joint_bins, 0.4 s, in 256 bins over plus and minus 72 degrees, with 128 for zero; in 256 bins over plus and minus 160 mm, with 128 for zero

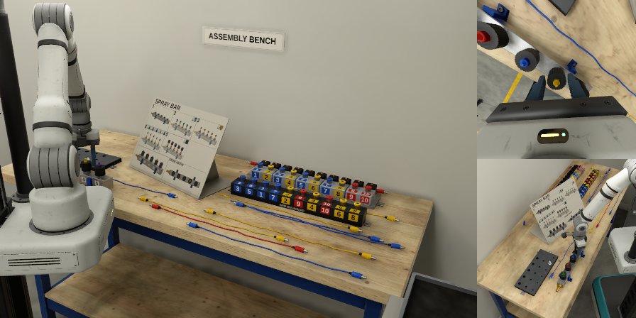R joints -94 27 120 0 33 -3, 30 446 90, 0 0 -100, 99 12 0, 44. Torso joints 547. Base. Camera 426 -1151 741, 9 92 -38, 100 -9 1

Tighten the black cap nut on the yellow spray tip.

128 128 128 128 129 35 103 128 128 128 128
